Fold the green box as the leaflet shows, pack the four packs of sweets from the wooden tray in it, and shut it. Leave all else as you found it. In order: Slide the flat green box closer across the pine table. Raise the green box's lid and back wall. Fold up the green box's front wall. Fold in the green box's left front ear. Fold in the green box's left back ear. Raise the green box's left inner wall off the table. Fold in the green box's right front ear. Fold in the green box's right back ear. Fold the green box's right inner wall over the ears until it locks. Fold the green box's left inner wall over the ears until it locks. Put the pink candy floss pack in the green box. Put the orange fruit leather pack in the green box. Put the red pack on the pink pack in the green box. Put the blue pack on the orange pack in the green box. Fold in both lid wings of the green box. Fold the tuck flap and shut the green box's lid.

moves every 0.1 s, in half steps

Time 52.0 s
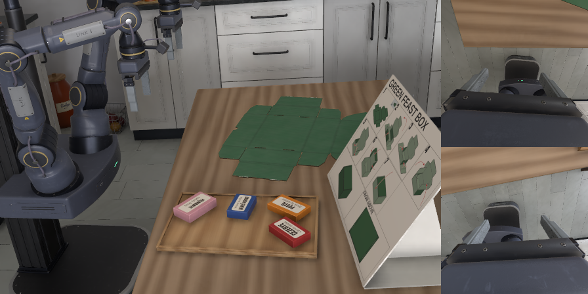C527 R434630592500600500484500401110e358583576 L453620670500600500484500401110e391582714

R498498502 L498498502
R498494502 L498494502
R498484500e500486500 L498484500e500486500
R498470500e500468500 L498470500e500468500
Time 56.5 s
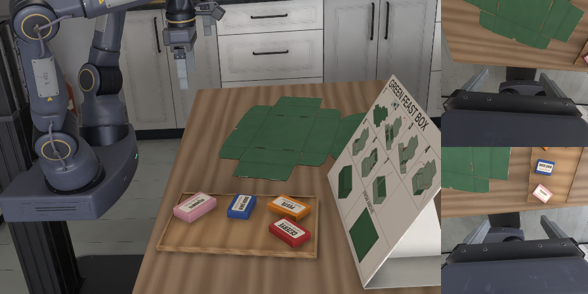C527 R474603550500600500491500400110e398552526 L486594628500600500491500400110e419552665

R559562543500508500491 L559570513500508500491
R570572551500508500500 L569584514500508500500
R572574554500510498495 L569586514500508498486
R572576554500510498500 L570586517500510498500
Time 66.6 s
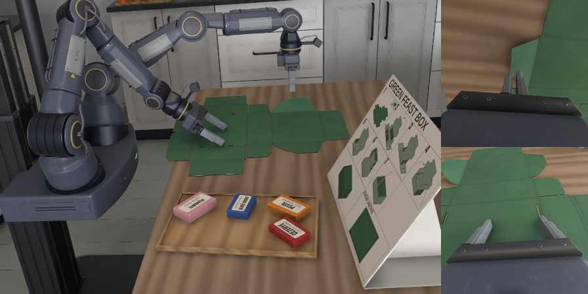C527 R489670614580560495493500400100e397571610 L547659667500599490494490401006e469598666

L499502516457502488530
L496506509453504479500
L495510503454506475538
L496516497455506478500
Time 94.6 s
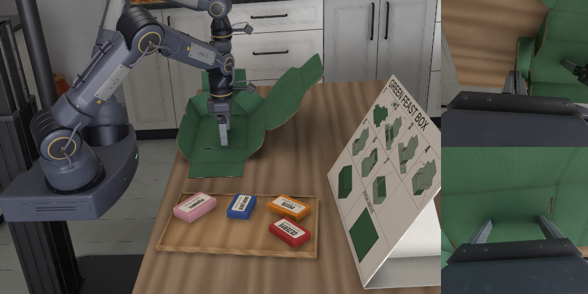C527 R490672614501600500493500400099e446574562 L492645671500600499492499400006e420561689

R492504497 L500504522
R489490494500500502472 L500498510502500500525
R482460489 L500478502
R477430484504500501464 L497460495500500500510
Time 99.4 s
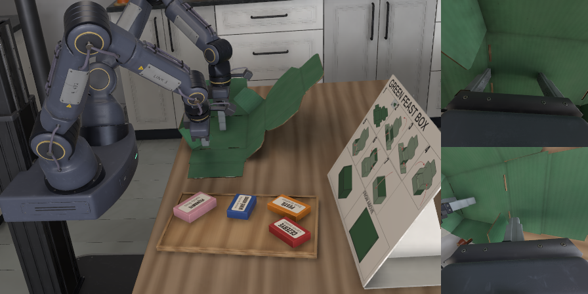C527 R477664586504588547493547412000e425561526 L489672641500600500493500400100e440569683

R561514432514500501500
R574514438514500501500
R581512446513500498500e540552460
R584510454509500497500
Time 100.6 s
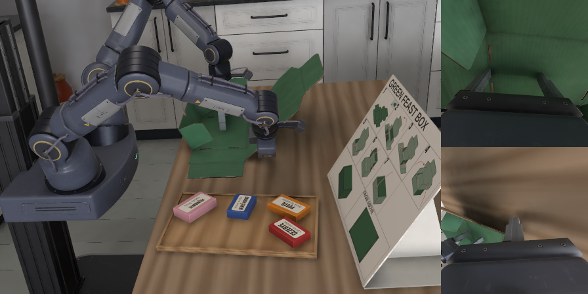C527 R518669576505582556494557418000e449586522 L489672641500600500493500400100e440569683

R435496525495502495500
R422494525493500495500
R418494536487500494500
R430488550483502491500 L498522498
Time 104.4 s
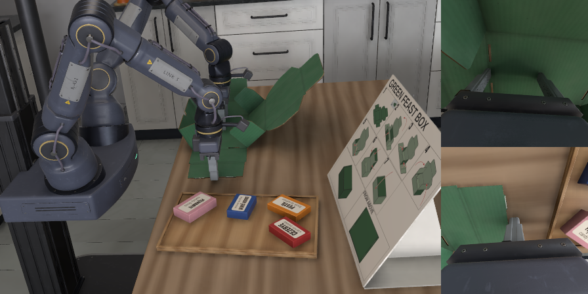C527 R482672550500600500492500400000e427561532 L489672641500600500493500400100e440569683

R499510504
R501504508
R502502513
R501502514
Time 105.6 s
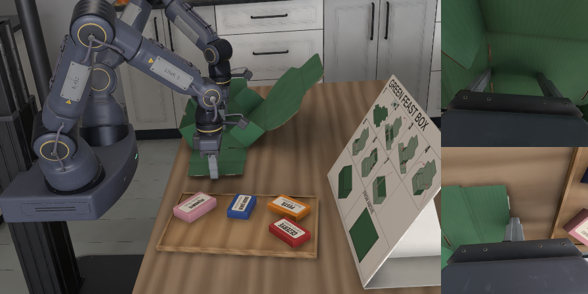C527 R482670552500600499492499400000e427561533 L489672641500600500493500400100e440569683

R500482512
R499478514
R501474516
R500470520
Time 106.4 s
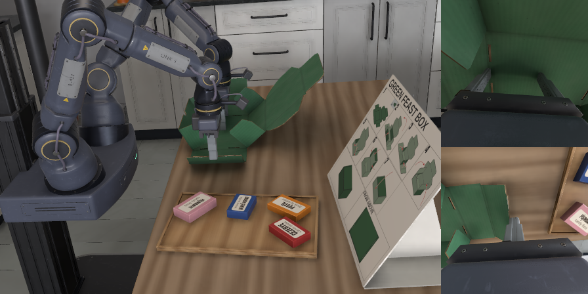C527 R483658558500600499492499400000e422558534 L489672641500600500493500400100e440569683

R502476543
R502484543
R503488539502498500516
R500484520
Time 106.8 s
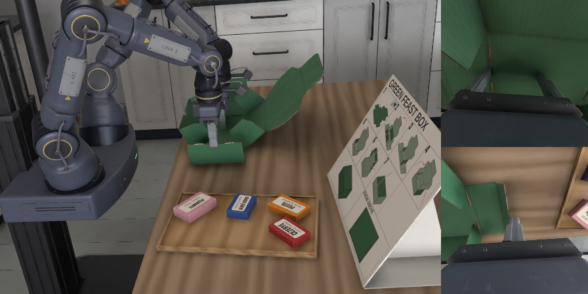C527 R483654566500600500493500400000e422557537 L489672641500600500493500400100e440569683

R499478496500500498540
R498476465500500498500
R496482446
R497492461
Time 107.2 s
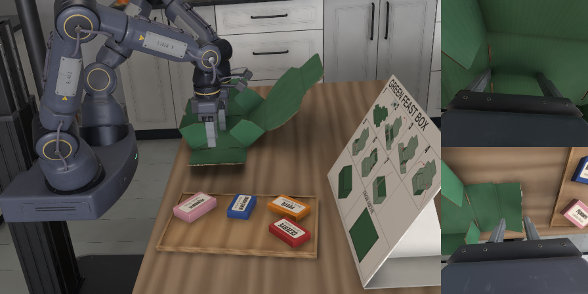C527 R483649560500600500493500400040e418556534 L489672641500600500493500400100e440569683

hold
hold
hold
R502508502
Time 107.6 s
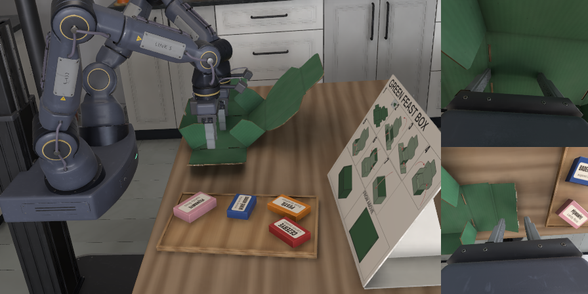C527 R483649558500600500493500400040e417556533 L489672641500600500493500400100e440569683

R501520504500500500508
R503540507
R504556509500500500515
R506566509
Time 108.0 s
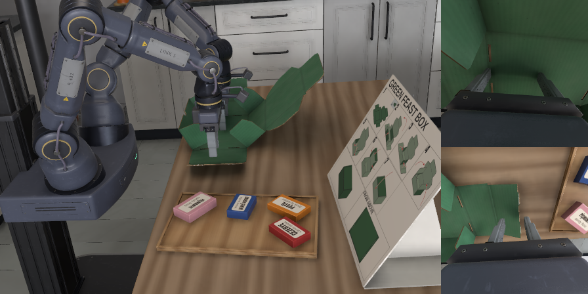C527 R483657559500600500493500400040e422558535 L489672641500600500493500400100e440569683

R506562511500500500506e540520505
R503544515
R502518521500500500477
R503488529
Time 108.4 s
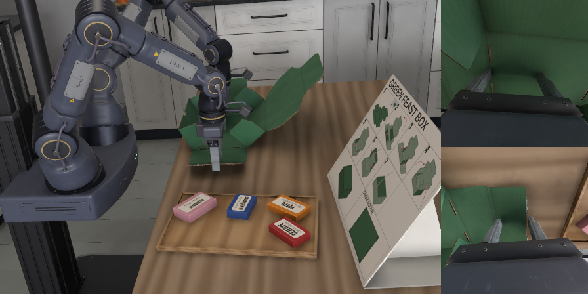C527 R484667562500600500493500400055e428561536 L489672641500600500493500400100e440569683

R504466535500500498465
R505468560
R505482564504498501481
R503488541502500500500
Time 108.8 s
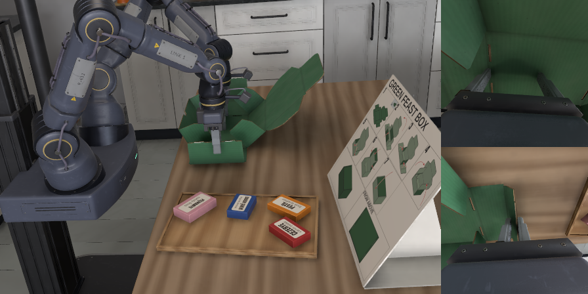C527 R485661571500600500493500400007e428560540 L489672641500600500493500400099e440569683

R501490518500500500493
R499496504
R498498498
hold
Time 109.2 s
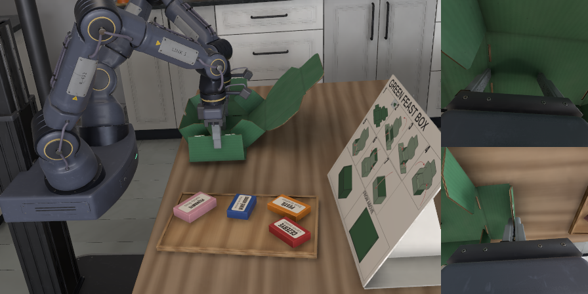C527 R485659573500600499493499400002e428559541 L489672641500600500493500400099e440569683

R498498500
R500484502
R499468508500500500500
R501452516
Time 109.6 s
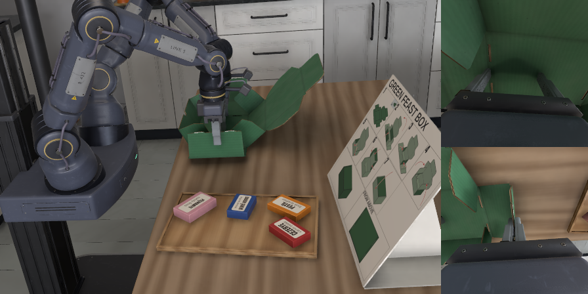C527 R485656574500600500493500400002e426559540 L489672641500600500493500400099e440569683

R501442527
R501444539
R502450547
R503460553
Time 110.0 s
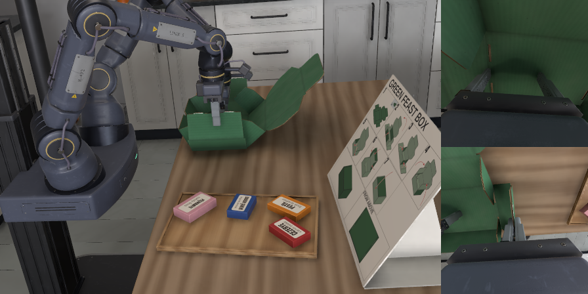C527 R486645582500600500493500400002e424557543 L489672641500600500493500400099e440569683

R503470553
R503480541
R500490520
R498496487
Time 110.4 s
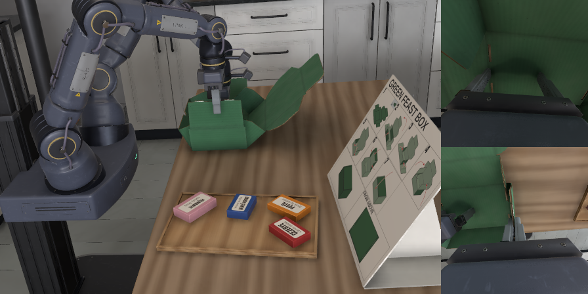C527 R486641590500600499493499400002e426558547 L489672641500600500493500400099e440569683

R497504461 L496518499500502500497
R495514448 L496504497500510500500
R497520451 L497480495500518500493
R497522463 L499442496500534500500
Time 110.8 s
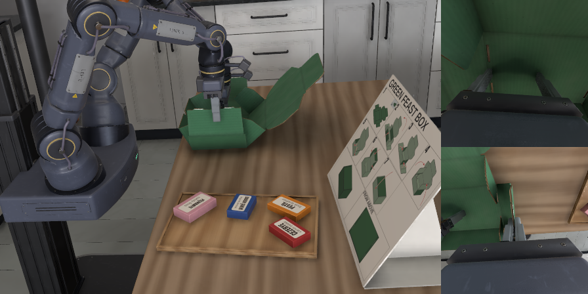C527 R486644581500600500493500400002e424557542 L489671641500600500487500401092e439568683

R494520475 L500410498498546500504
R496512487 L501416504496550499500
L506432511496552497511
L511446518496556499500
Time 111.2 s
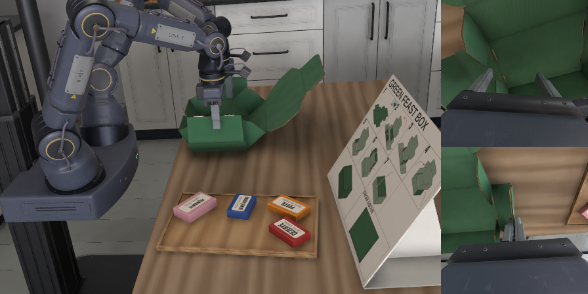C527 R486647577500600500493500400002e424557541 L490653642500600498452498412097e431564686

L513456519496556499510e494506521
R498502500 L515466519496556501500
L516474521498556502500
L520484522500556502500
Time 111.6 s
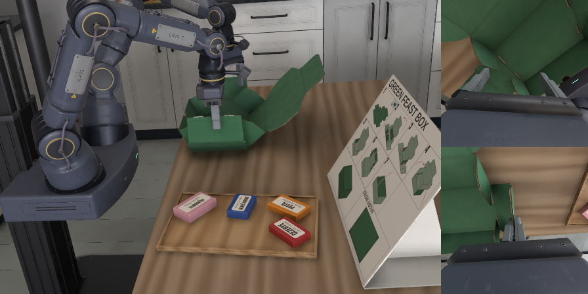C527 R486647578500600500493500400002e424557541 L493645646498600495420496440107e431566690

L522494522502554502500
L524498523502554502500
L524500523502554502500
L523500520502554502500
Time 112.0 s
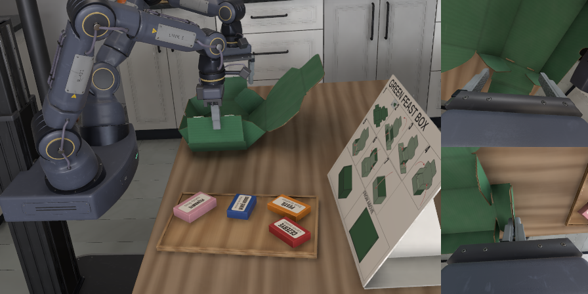C527 R486647578500600500493500400002e424557541 L499644651494600497403494478107e436570692

L523500518502550502500
L516500513502536500500
L509500508502522500500
hold
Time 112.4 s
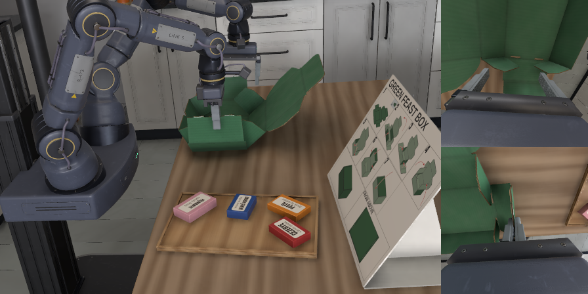C527 R486647578500600500493500400002e424557541 L503645655493600500400493506107e439573693

L500500502
hold
hold
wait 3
R496498499 L496498499
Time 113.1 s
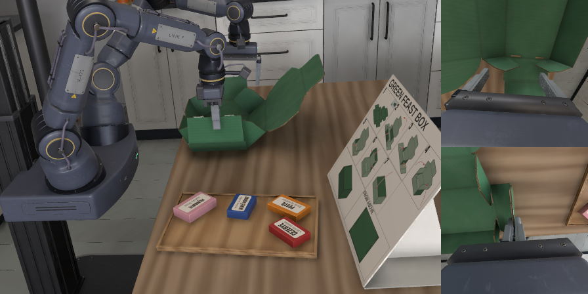C527 R486647578500600500493500400002e424557541 L503645655493600500400493507107e440574693

hold
hold
hold
L498510498500502500500
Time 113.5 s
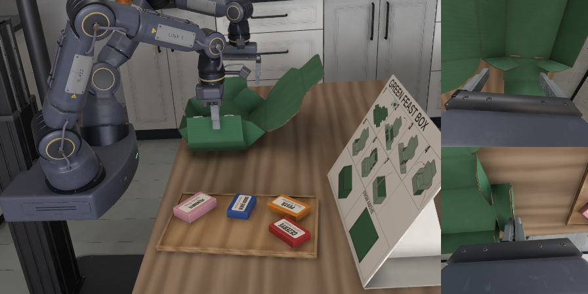C527 R485647578500600500493500400002e424557541 L503645655493600500400493507107e439573693

L496520497
L490526498500502502500e509514508
L482522497499502504500
L474512499501500504500
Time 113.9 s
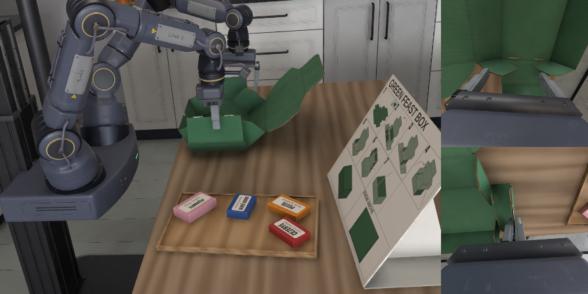C527 R485647578500600500493500400002e423557541 L501650655491600500401491508107e440575694

L465504500
L461506501
L459508503499500504500
L459508503501500508500
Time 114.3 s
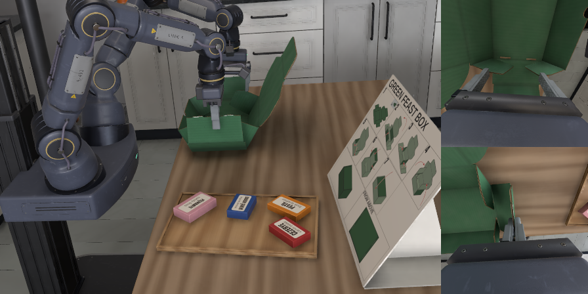C527 R485647578500600500493500400002e424557541 L493650655492600501401492508106e435572695

L461510503500500510500
L465512502500500512500
L469512503502500513500
L478512500501500506500
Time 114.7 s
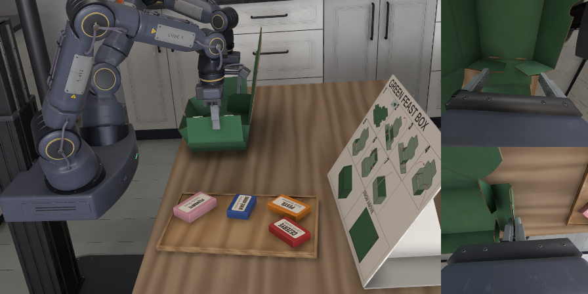C527 R485647578500600500493500400002e424557541 L487651655486599501401486508106e432570695

L488512500500500500497
L494512499498500498500
R498500498500500500510 L498510498498500498488
R499498496 L503510494500500498500
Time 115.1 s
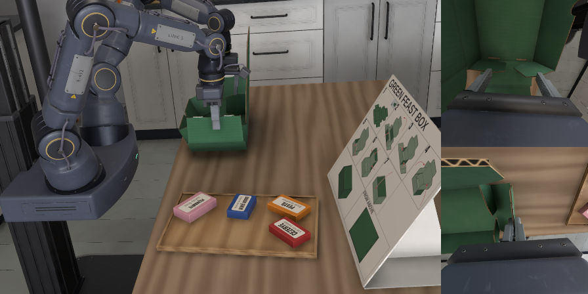C527 R485647577500600500493500400002e424557541 L487652655490599501401490508094e430569695

R497498493500500500526 L506508491500500498492
R497496493 L508510489499500496500
R499490496500500498521 L508510491499498494493
R499472496 L509512494499498492500
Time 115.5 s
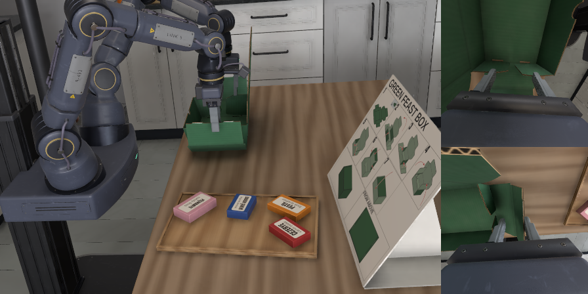C527 R485646576500600500493500400039e423557540 L488652654494600500400494507078e431569695

R497458491502500498505 L507512495500500490497
R500470465514498490500 L507514497499500492500
R504490436524496482505 L504512499499500496500
R506506414531496477500
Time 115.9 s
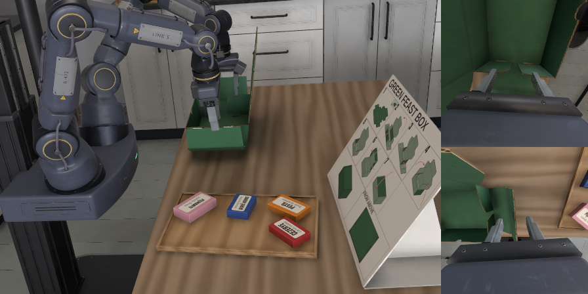C527 R486641567509599512495513401049e415555533 L490653653500600500400500507074e429568695

R504514411533496475500 L500512502500500500500
R503512429526498478500
R502506454517500487500
R502502480507500493500
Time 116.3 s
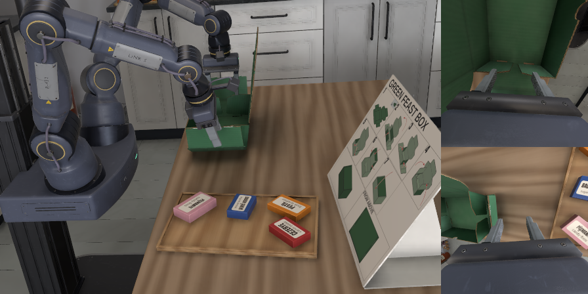C527 R487643553522593529499530405049e405554523 L490653653500600500400500507074e429568695

hold
hold
hold
hold
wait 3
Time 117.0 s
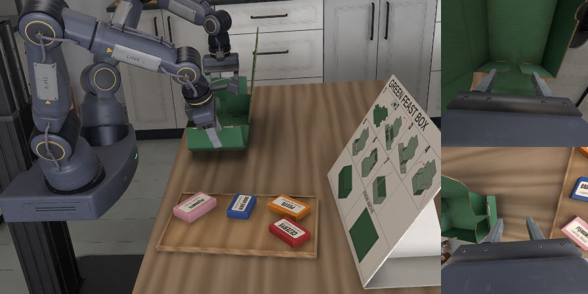C527 R487643553522593529499530405049e404554523 L490653653500600500400500507074e429568695

R499510516508498499506
R501524529518496499507
R502542535525494498500
R503546537525494498500
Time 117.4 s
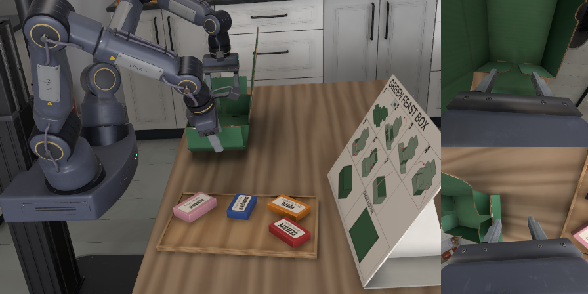C527 R487648558522589540502541409056e408556521 L490653653500600500400500507074e429568695

R502526543518496499500
R504496547510498500500
R503480553
R504478558
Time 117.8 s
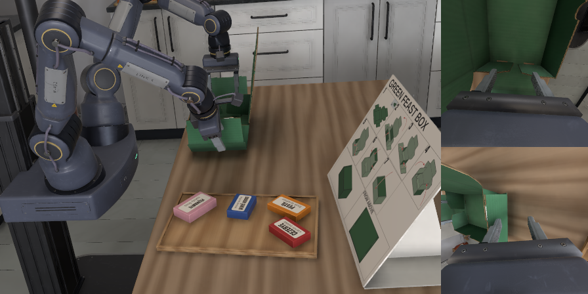C527 R488650568521585549504549413056e413558521 L490653653500600500400500507074e429568695

R503482560
R503488560 L498514502500498500495
R502500557
R503508553 L497516504500500500490
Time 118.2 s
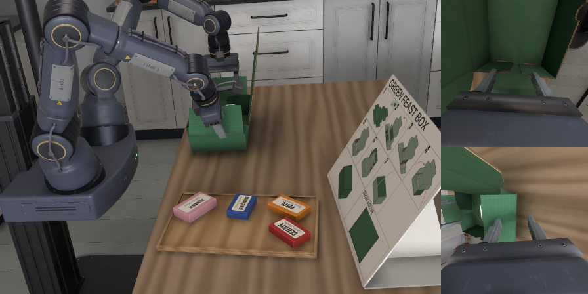C527 R489648581521585549504549413056e416557526 L490653653501600500400501507074e429568695

R502516547500500498500 L497518504
R500520543499500494500 L495516503500500500493
R499522538494500491500 L496514501
R498520536485502491494
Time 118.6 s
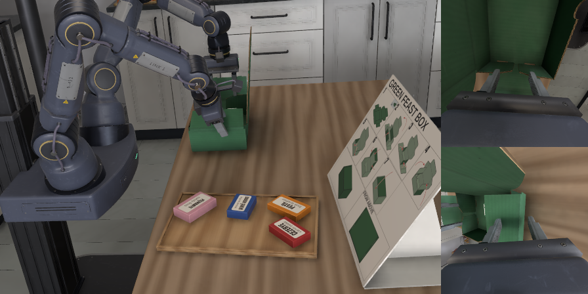C527 R490652591525585547506547412056e420558530 L490653653502600500400502507061e429568695

R494514533475506491500
R491508529467510490489
R492508521461512489500
R496514513461512491494
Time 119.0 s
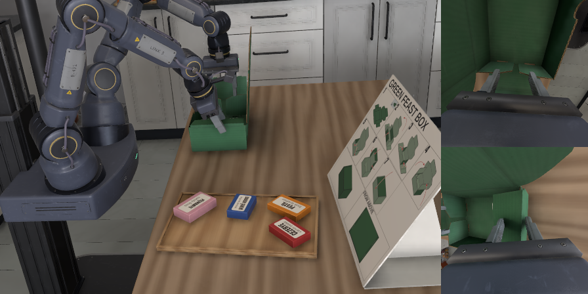C527 R489654597534591526502527404045e417553547 L490653653502600500400502507061e429568695

R499518506465512492500
R500522500469512490490
R501526496477510492500
R501530496485506493490
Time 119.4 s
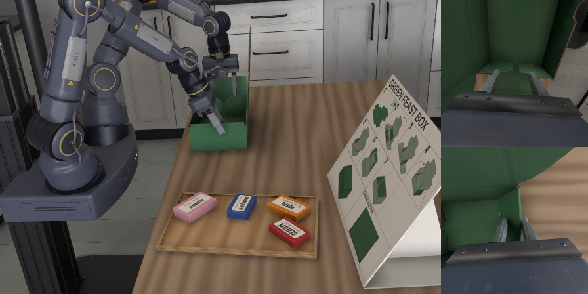C527 R489658597541591501495504400030e414553566 L490653653502600500400502507061e429568695

R499530492492504497488
R497532491498502500490
R498538489
R499540492500500502500
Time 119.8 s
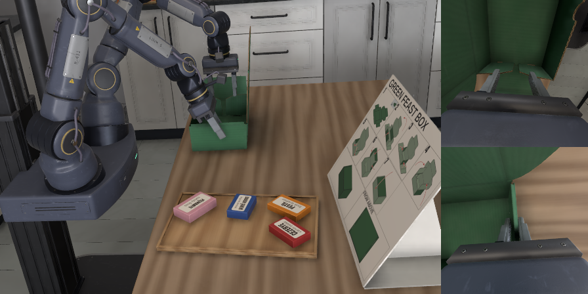C527 R489662595543590497493500400015e414555572 L490653653502600500400502507062e429568695

R499534492
R497524491500500502493
R497514493500500502493
R498512498
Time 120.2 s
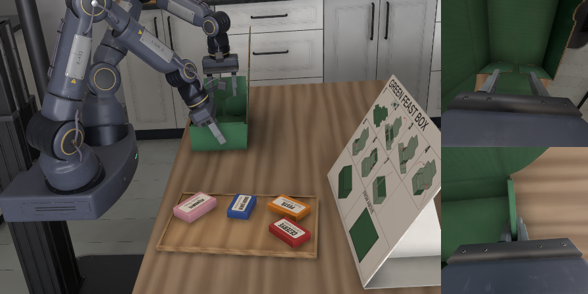C527 R489666594543590497494500400009e416556573 L490653653502600499400502507061e429568695

R498514498
R498516498
R499522496
R499528496
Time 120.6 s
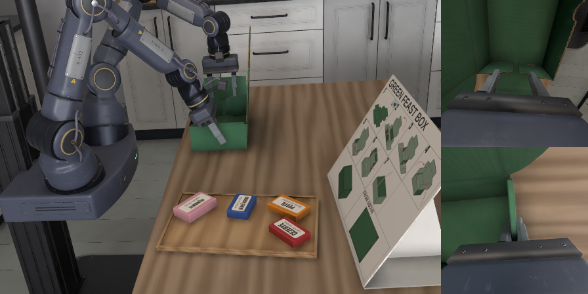C527 R489666594543590497494500400009e416556573 L490653653502600499400502507061e429568695

R499534496
R499536496
R499532496
R498528498
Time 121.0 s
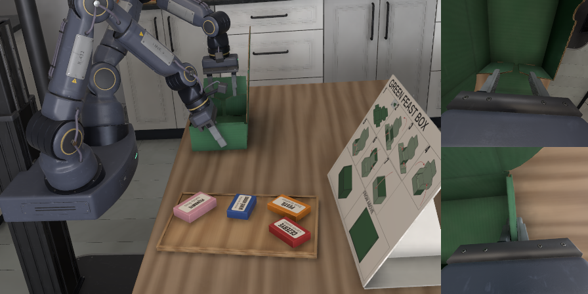C527 R489668594543590497493500400009e417557575 L490653653502600499400502507061e429568695

hold
hold
R499528496
R499530496
R499532496
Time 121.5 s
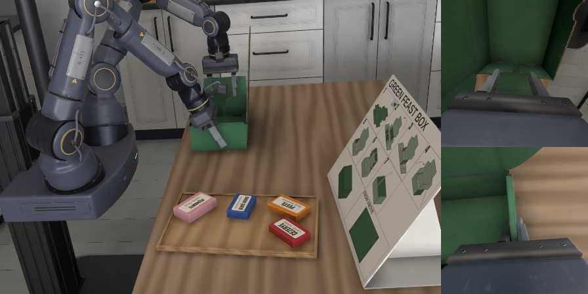C527 R489668594543590497493500400009e417557575 L490653653502600500400502507061e429568695

R499534496
hold
hold
hold
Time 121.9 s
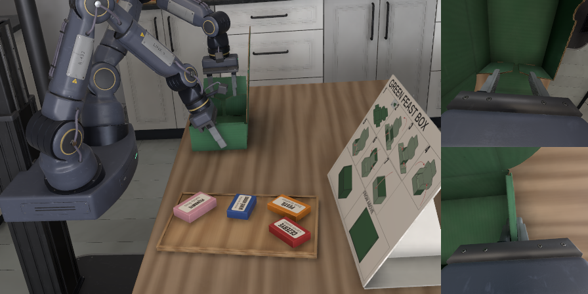C527 R489669594543590497493500400009e417557575 L490653653502600500400502507061e429568695

R499532496
hold
R499534496
R499536496
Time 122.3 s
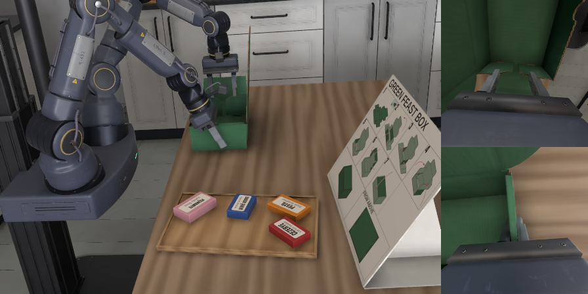C527 R489669594542590497493500400009e417557575 L490653653502600500400502507061e429568695

R498538498
R499540496
hold
hold
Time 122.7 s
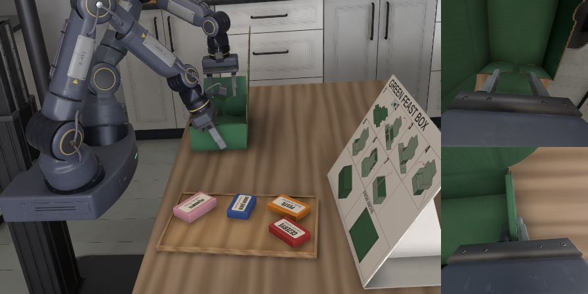C527 R489670594542591497493500400009e418557575 L490653653502600499400502507061e429568695

hold
R501530496 L498506502502500502503
R501520496 L497496504502498502500
R501512496 L497480506500496500500
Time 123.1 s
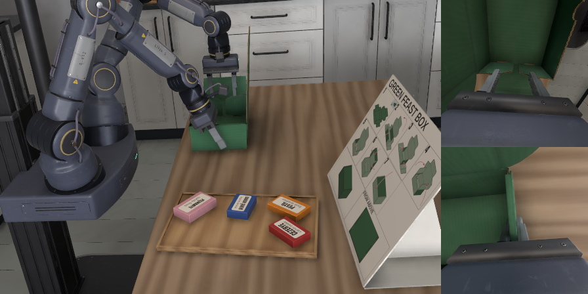C527 R489670594541591497493500400009e418557575 L490653653501600500400501506062e429568695

R501506496500500498495 L499464506500490500492
R501504496 L498458512500474500500
L497458518500458500483e478484498
L495462526498448502500
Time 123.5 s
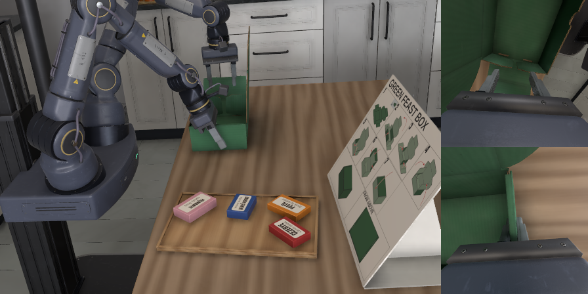C527 R489670594541591498493500400009e418557575 L489645656501600500401501487064e424565694

L499468530496444501500
L500472535492442499500
L503478539491444496500
L504482543490444498500
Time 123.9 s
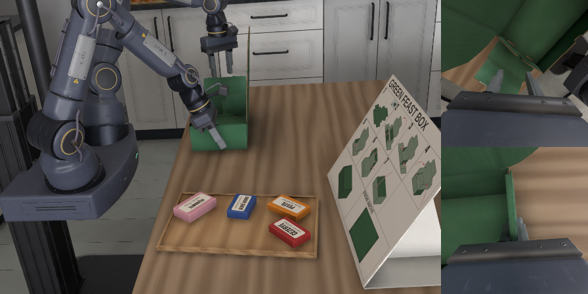C527 R489670594541591498493500400009e418557575 L490639664503600495415499447047e417561693

L504486545488444498500
L507494552486444497500
L510506559484446499503
L511522571478448500500
